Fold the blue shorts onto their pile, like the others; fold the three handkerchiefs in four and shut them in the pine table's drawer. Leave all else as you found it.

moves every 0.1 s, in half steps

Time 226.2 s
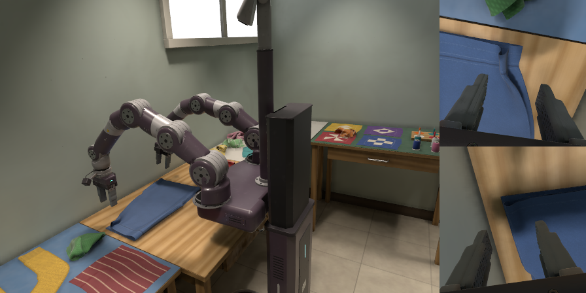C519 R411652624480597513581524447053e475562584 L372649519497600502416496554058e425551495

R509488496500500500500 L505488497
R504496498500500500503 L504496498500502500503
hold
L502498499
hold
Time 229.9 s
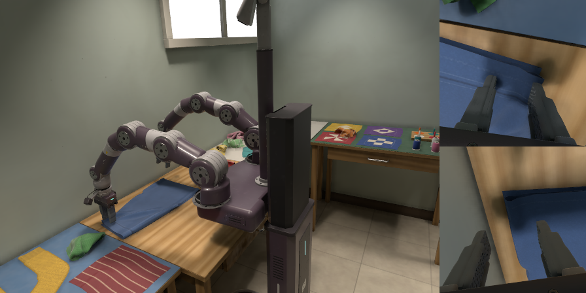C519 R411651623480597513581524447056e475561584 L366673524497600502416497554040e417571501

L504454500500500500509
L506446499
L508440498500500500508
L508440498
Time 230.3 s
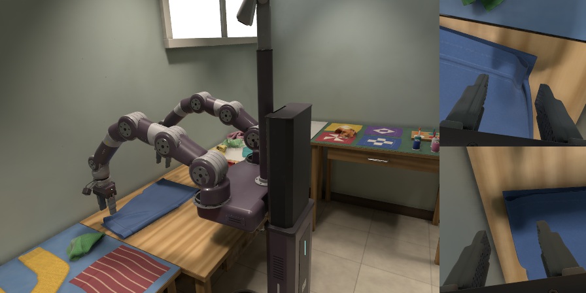C519 R411651623480597513581524447056e475561584 L368661524497600502416496554057e420563500

L508446498500500500503
L508456498
L506468499
L504482498
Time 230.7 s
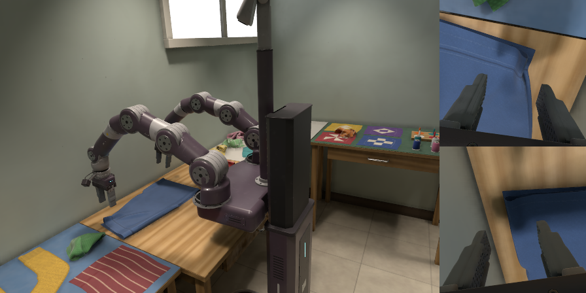C519 R411651623480597513581524447056e475561584 L369653524497600502416496554060e423556498

hold
hold
hold
R500498496500506500500 L511500504500496500500
R498500492498512501503 L521500505500490500503
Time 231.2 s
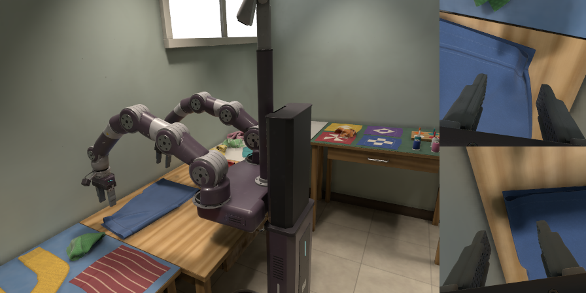C519 R411651623480597513581524446056e475561583 L369652524497600502416496554060e423556498

R498502487496520502500 L531500509499482498500
R496502484495526503500 L539500512499476498500
R496502482493528504500 L542502513499474498500
R493504481493528504505 L542502513502474499505
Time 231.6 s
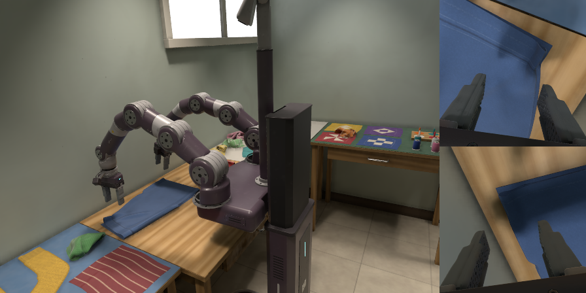C519 R410652620481597513569523431059e474561582 L377653527497600501408497538063e427553500

R493504481495530503500 L542502513502476499500
R496502482496530504500 L542502513499476498500
R496502482496528504500 L542502513499474498500
R496502482493528504505 L544502512501474497504
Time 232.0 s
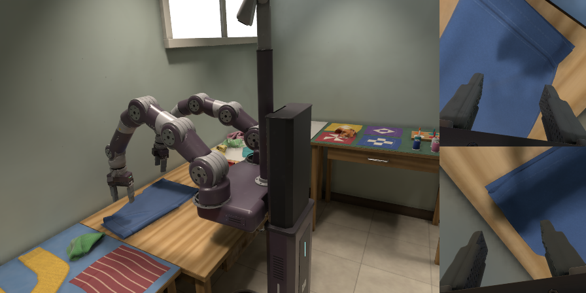C519 R408653617481597513553522418064e473562580 L384654530497600501403497522068e431549503

R495504480493528504500 L544502512501476497500
R493504481495528503500 L542502513499476498500
R494504483495528503500 L542502513500474500500
R494502483495528503505 L542502513502474499504
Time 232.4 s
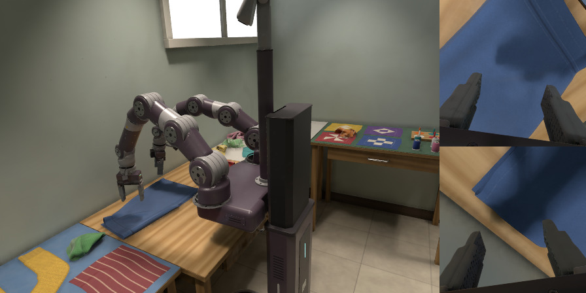C519 R406654612482597513531518407069e471563578 L395655533498600500400498500072e435547505

R495502480495528503500 L542502513501476497500
R495502480493528504500 L542502513499476498500
R494502483493528504500 L542502513499474498500
R494502483495528503505 L542502513501474497504
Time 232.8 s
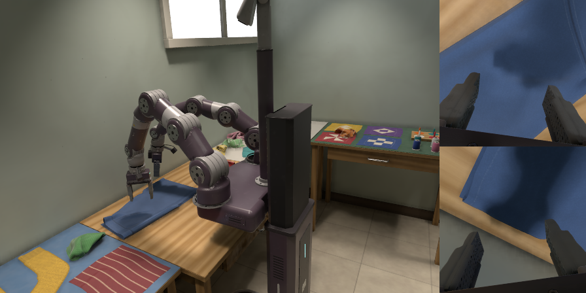C519 R405655609482598512509514401074e470564576 L403656536498600500402498481076e439545507

R495504480495528503500 L542502513501476497500
R495504480493528504500 L542502513499476498500
R496504482494528505500 L542502513500474500500
R496502482496528504504 L542502513502476499504
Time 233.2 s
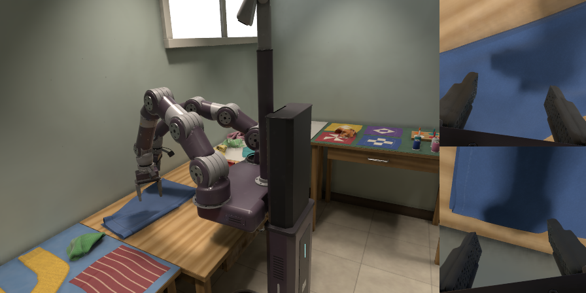C519 R403656605482598512487510401079e469564574 L412657539499600500408499462080e444544510

R496502482495524503500 L538502510501478497500
R495502485495522503500 L533502508501480497500
R497502490496516502500 L524500508500486500500
R499500494498510501500 L518500504500490500500
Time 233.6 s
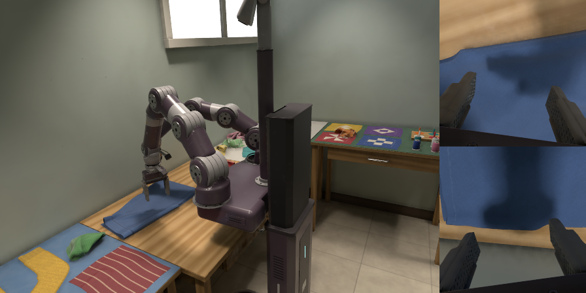C519 R402657602482598511471506404083e468565573 L419657541499600500414499449084e447543511

R500498496498506501500
L504498500
L502498499
hold
hold
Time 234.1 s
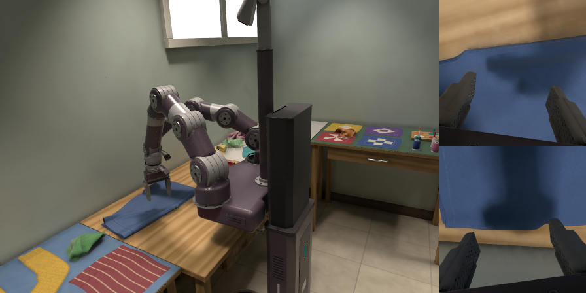C519 R401657601482598511468505405083e468565573 L420657541500600500415500447084e447543512

R503498501 L503498501 B500500501
R505498502 L502498504500502500500 B500499503
R507498505500502500500 L502498504 B500498505
R509498509500504500500 L503498505500502500500 B500497507
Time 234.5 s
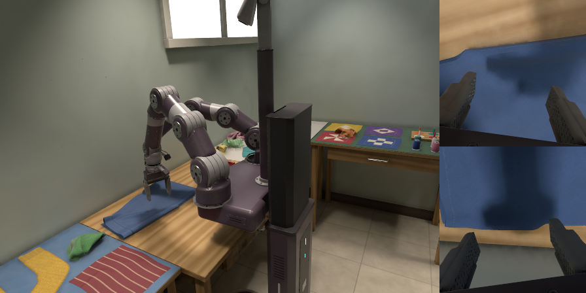C519 R401657601482598511469505405083e468565573 L420657542500600500415500447084e448543512

R512498510500504500500 L504498507500504500500 B500496509
R515498513500504500500 L504500509500506500500 B500496511
R516498514500506500500 L505498511500506500500 B499496513
R516498514502506499500 L504498512500506500500 B499495514
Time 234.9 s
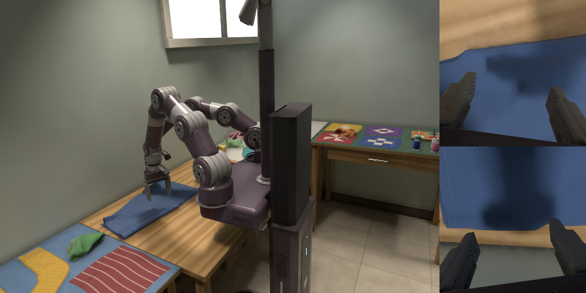C519 R402657602483598511468505405083e468564574 L420657542500600500415500447084e449544512

R517498516502506499500 L504498513500506500500 B500494516
R520498521500508500500 L504498516500506500500 B500493518
R522498522500508500500 L504498516500508500500 B499492519
R524498521500508500500 L506498517500508500500 B499492520
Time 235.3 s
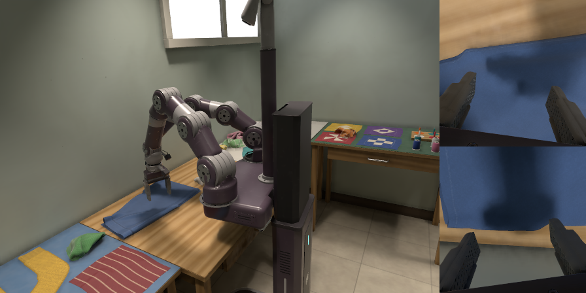C519 R402657602483598511468505405083e467562575 L420657542500600499415500447084e450545512

R525496523500508500500 L507498519501508502500 B500492521
R525498523500510500500 L504498518503510501500 B500492522
R523500524500510500500 L504498518502510499500 B499492523
R524498526500510500500 L505498520500510500500 B499491523
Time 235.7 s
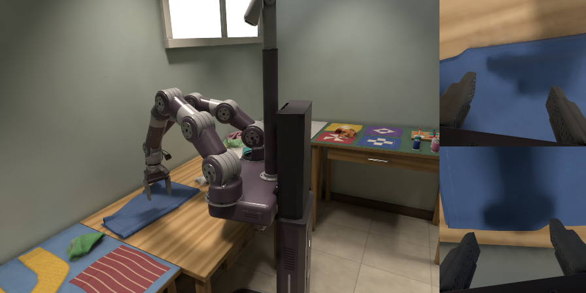C519 R402657602482598511468505405083e466560577 L420657542500600500415500448084e452545512

R526496525502510499500 L508498521500510500500 B499491523
R529498526502510499500 L508500521500510500500 B500491524
R526498525500510500500 L505500520500510500500 B500491524
R524498526500508500500 L503498519500510500500 B499491524
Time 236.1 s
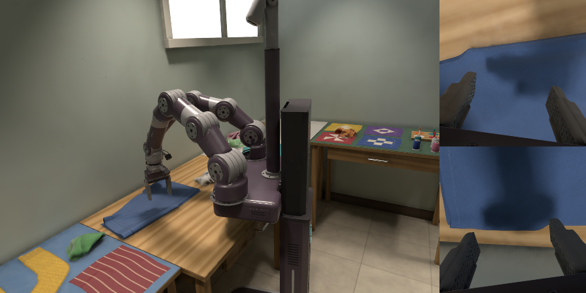C519 R402657603482598511468505405083e465558579 L421657543500600499414500448084e454547513

R526498525500510500500 L505498520500508500500 B499491523
R527498522500510500500 L509498518501508502500 B500492522
R523498524500508500500 L506498517503508501500 B500492522
R521498523502508499500 L504498516502508499500 B499492521
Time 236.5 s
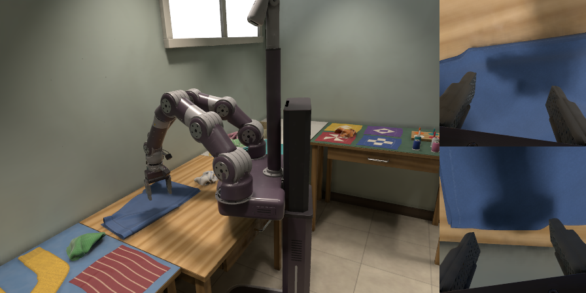C519 R402657603482598511468505405083e465556581 L421657543500600500415500448084e457548513

R521498521502508499500 L504498516500508500500 B499492520
R523498520500508500500 L505498515500508500500 B500493519
R520498517500508500500 L506498513500508500500 B500494517
R516498514500506500500 L504500512500506500500 B499494516
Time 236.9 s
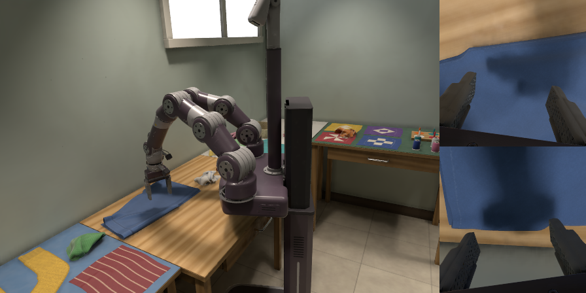C519 R403657603482598511467505406083e464555582 L421657543500600500415500448084e458549514

R515498513500506500500 L503498510500506500500 B499494514
R515496513500506500500 L504498509 B500495512
R513498512 L504498509501504502500 B500496511
R509498509502502499500 L503498505 B500497509
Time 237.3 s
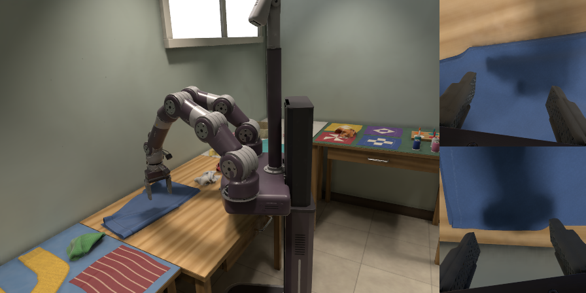C519 R403657604482598511468505405083e463553583 L421657543500600500415500448084e459550515

R509498504502504499500 L502498504502504499500 B500498506
R507498501 B500499504
R504498500 L502498499 B500499503
L502498499
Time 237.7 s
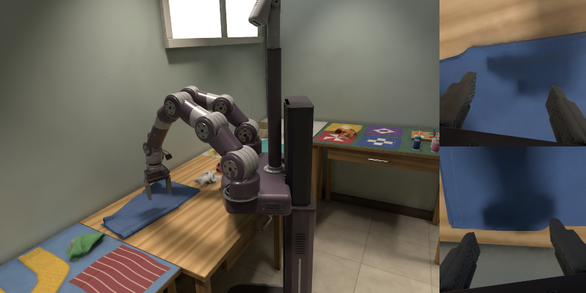C519 R403657603483598512468506406083e463553583 L421657543500600500415501448084e460550514

hold
hold
hold
R493500486499506498500 L508500503500496500500
R482502473496512496500 L514502506500490500500
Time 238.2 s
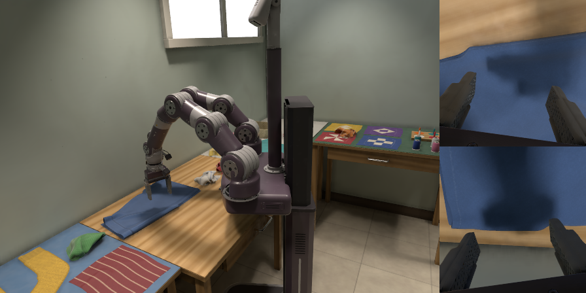C519 R402657602483598512466506406083e462554583 L421657544500600500415500447084e460550515

R471506461492516493500 L521506510500482500500
R465510453491520491500 L524512513500478500500
R468514453490524489500 L527516513500478500500
R472516458490524489500 L526518512500476500500
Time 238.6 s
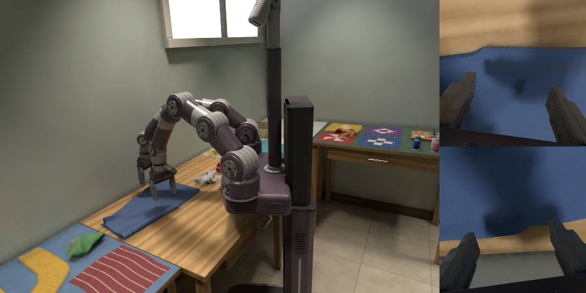C519 R395660593492599507452503412083e456562579 L426660547500600500424500435084e462551517

R477520462489524492500 L521518512500476500500
R480522470489524492500 L518520509500478500500
R484522477493516495500 L513522509501484502500
R488524481496510497500 L513524507501490502500
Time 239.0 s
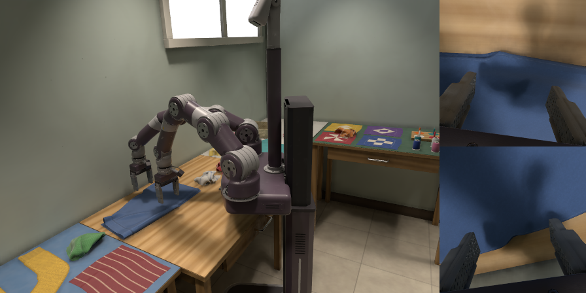C519 R390665587500600501439501421083e450572578 L429665549500600500436499423084e462553520

R494524487 L510526506
R496524491 L509524504
R497520495 L505520502
R499514498 L503512501
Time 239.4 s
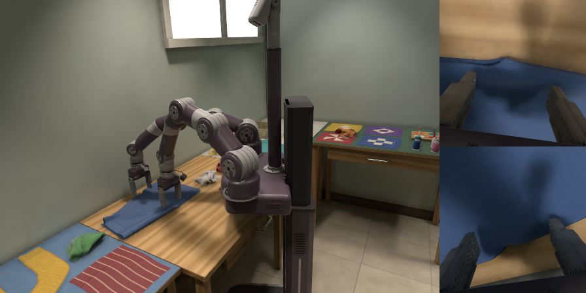C519 R389671585500600501437501422083e449578577 L431671550499600500437499422084e462557523

L502506499
hold
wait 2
L502498499
R501498497
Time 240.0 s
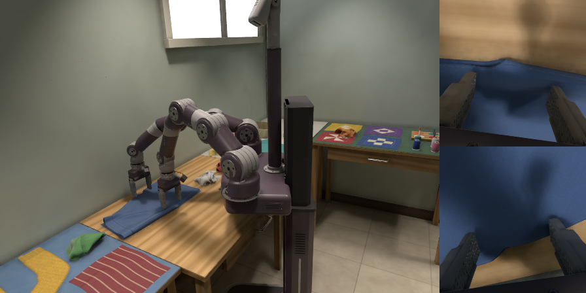C519 R389671585500600501437500422083e448579577 L431672551499600500437499422084e461558523

hold
R503498496
hold
hold
hold
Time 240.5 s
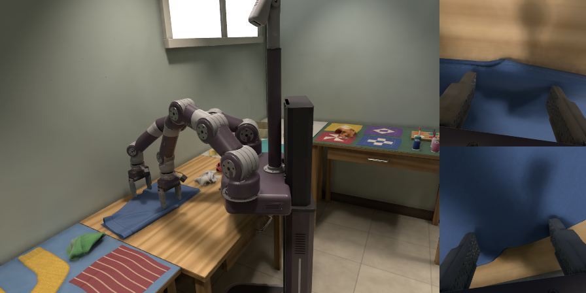C519 R389672585500600501437500422083e448579577 L431672551499600500437499422084e462558523

R502504499 L500504500
R502510499 L500512500
R502516499 L498518501
R502520499 L498520501
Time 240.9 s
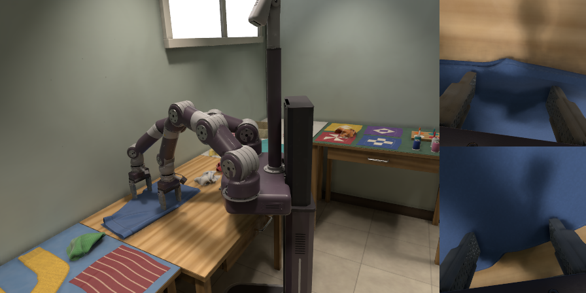C519 R389674585500600501437500422083e448580577 L431674551499600500437499422084e461560524

R502518499 L500518500
R502512499 L500514500
R502508499 L502510499
R501506497 L502506499
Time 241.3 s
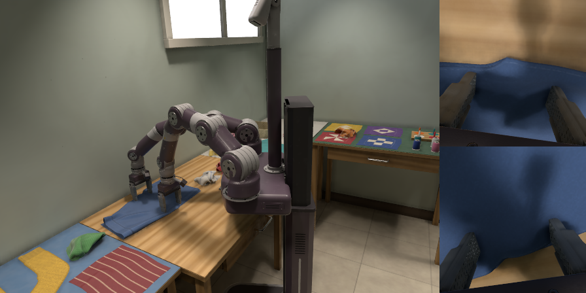C519 R388677585500600501437500422083e448583577 L430677551499600500437499422084e460562525

L501506497
R502504499
hold
hold
R502504499499500498492 L502506499501500497490
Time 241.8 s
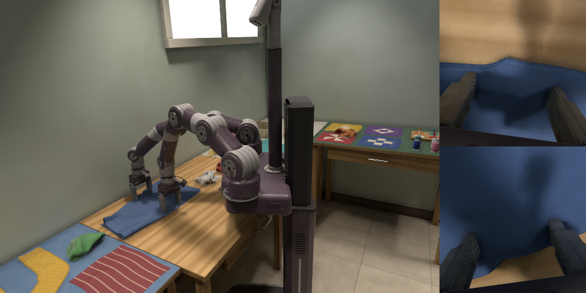C519 R388678585500600501437500422083e447584577 L430678551499600500437499422084e460563525

L502506499499500498490
R502502499500500500500 L502504499500500500497
R504502498 L502504499502500499503
hold
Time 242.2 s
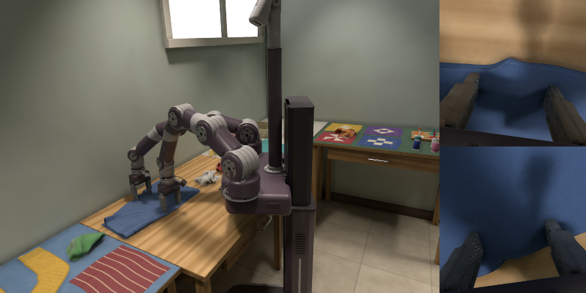C519 R388678585500600500437500422075e447584577 L430678551500600500437500422077e459563525

L501504497500500500500
R502502499500500500493 L501504497500500500490
L502504499500500500490
hold
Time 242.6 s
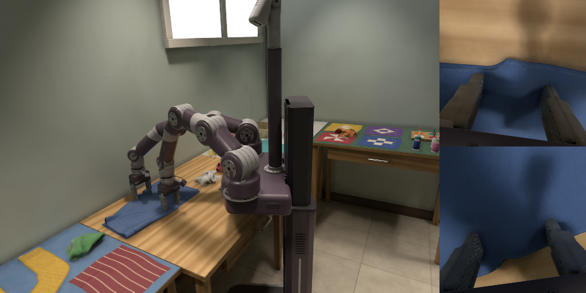C519 R388678585500600500437500422075e447584577 L430678551500600499437499422067e459563525

R504502498500500500504 L504504498502500499503
hold
L501504497500500500500
R502502499500500500491 L501504497500500500490
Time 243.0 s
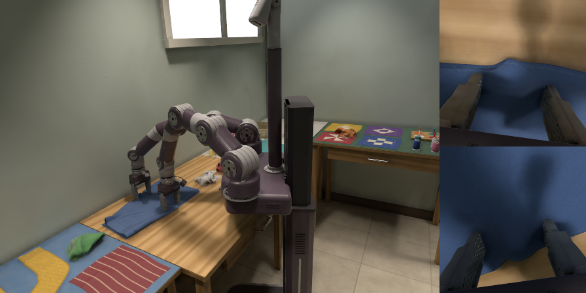C519 R388678585500600500437500422069e447584577 L430678551500600500437500422070e459563525

L504504498500500500490
hold
hold
hold
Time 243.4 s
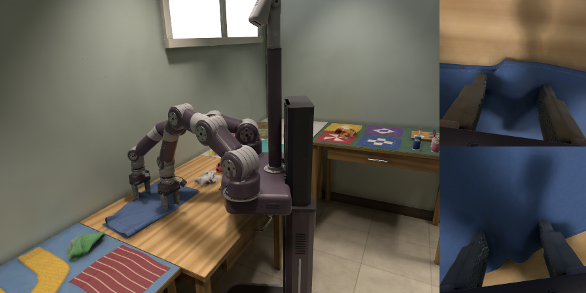C519 R388678585500600500437500422061e447584577 L430677551499600500437499422061e460563525

R504502498500500500494 L503504496502500499494
hold
hold
hold
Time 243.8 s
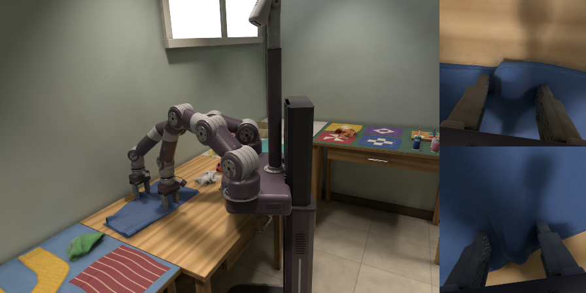C519 R388678585499600500437500422055e448583577 L430677551499600500437500422055e460563524

R504504498499500498492 L504504498499500498492
hold
R502502499500500500500
hold
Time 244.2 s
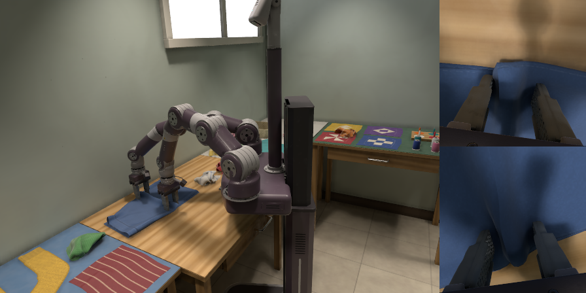C519 R388678585500600500437500422048e447584577 L430677551500600500437500423047e459563525

R504504498500500500493 L502504499500500500493
hold
hold
hold
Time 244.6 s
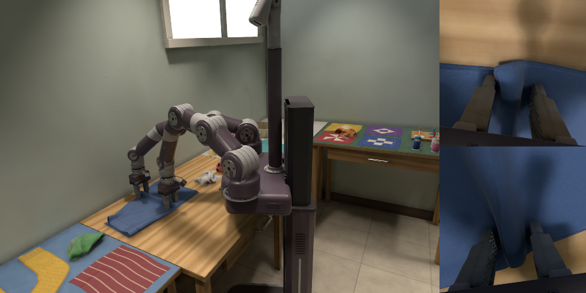C519 R388678585500600500437500422041e447584577 L430677551500600500437499423041e460563525

R502502499500500500492 L504504498502500499492
hold
R504504498
hold
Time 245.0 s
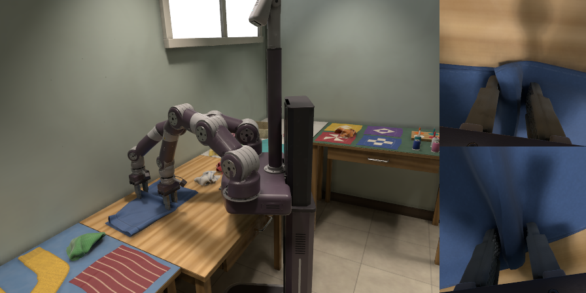C519 R388677585500600500437500422034e447584577 L430677551500600500437500423034e459563524

R504504498500500500493 L503506496500500500493
hold
L504504498
hold
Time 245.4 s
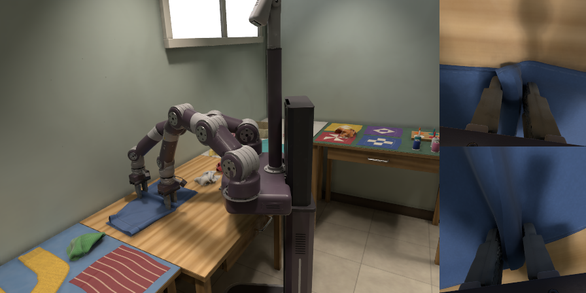C519 R388677585499600500437500422028e448583577 L430677551499600500437500423027e460563524

R502504499499500498491 L504506498499498498492
hold
hold
R504506498
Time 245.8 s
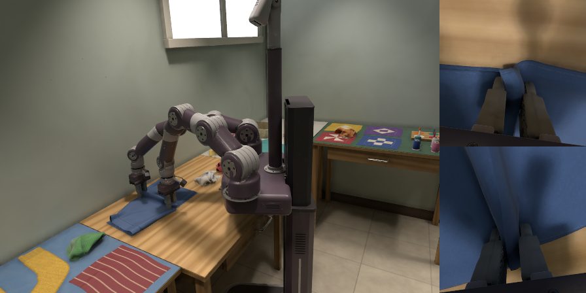C519 R388677585500600500437500422020e447584577 L430677551500600500437500422020e459563525

R504506498500500500493 L502504499500500500491
hold
hold
hold
R502506499500500500492 L504506498502500499493
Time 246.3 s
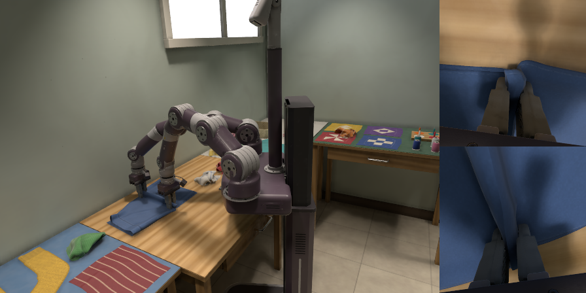C519 R388677585500600500437500422016e447584577 L430677551499600500437499422015e460563525

R502506499500500500492 L504506498502500499493
R502508499500502500494 L503506496499500498494
R502508499500502500494 L504506498499500498494
R504508498499500498494 L504506498500500500494
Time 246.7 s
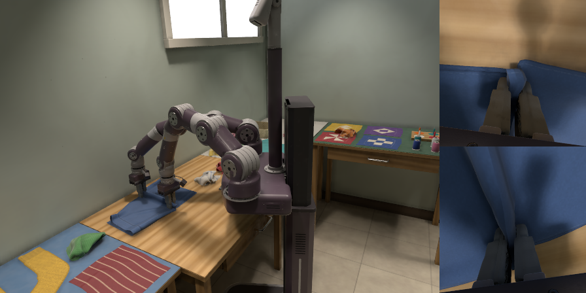C519 R388677585499600500437500423011e447583577 L430677551500600500437500422012e459563525

hold
R503508501
hold
hold
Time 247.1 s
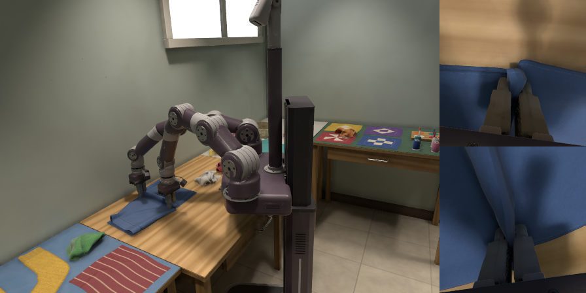C519 R388677585500600500437500422010e447584577 L430677551499600500437499422012e460563525

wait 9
R503502501 L504502498
R503496501e499492498 L504494498e496494502
R503486501e499482498 L504484498e496484502
R504474498e499474498 L502474499e496474502
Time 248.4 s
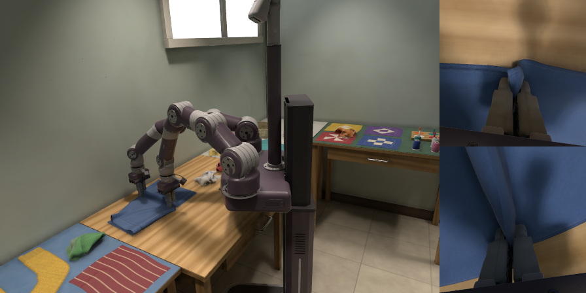C519 R388675585500600500437500422009e447581577 L430675551500600500437500422009e460560525

R504462498e502466499 L504464498500500500495e496468500
R502452499e500460500 L504454498e497458499
R504448498e500456500 L502448499e499454498
R504442498e502452499 L501442497e500450496
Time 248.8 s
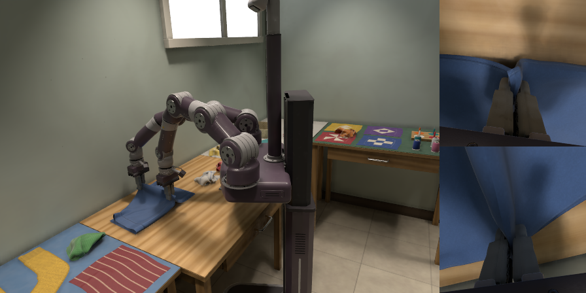C519 R389665585500600500437500422009e447572577 L430665551500600500437500422008e460551525

R501450497e499458498 L501450497e499456498
R501452497e499460498 L502454499e497460499
R502460499e500464500 L502460499e498464501
R502458499e500466500 L502460499e497462499
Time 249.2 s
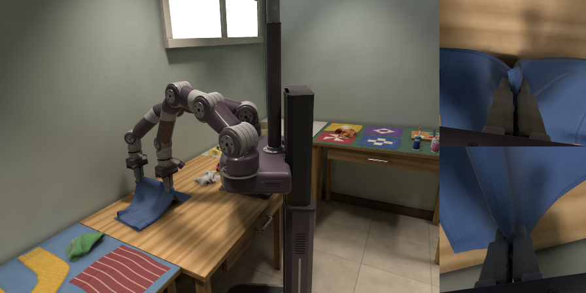C519 R388656585500600500437500422009e448562577 L430656551500600500437500422008e460541524

R502460499e500466500 L502460499e497464499
R502460499e499466498 L502460499e497464499
R504458498e500464500 L503458496e497462499
R501456497e499464498 L503458496e497462499
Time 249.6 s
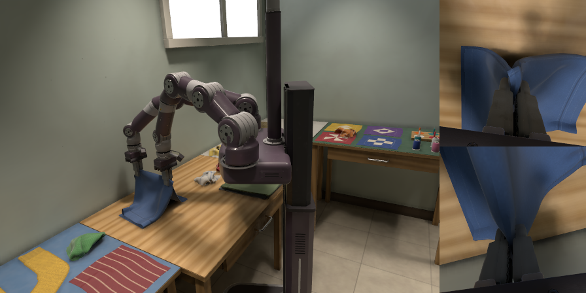C519 R389646585500600500437500422009e448553577 L430646551500600500437500422008e460533524

R501458497e499466498 L502460499e497464499
R502460499e500468500 L502462499e497466499
R502460499e500466500 L502460499e497464499
R504460498e500466500 L502460499e497462499
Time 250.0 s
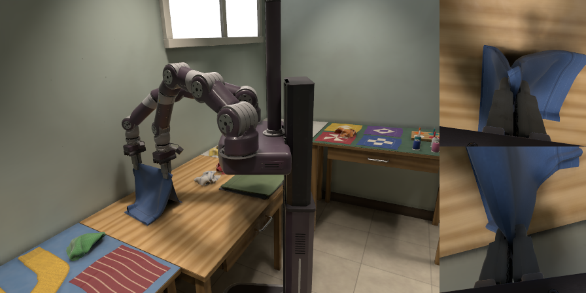C519 R388638585500600500437500422009e448545577 L430638551500600500437500422008e460524524

R504456498e500464500 L501456497e497460499
R502458499e500464500 L503458496e497462499
R502456499e499464498 L502456499e497460499
R504456498e499462498 L502456499e497460499
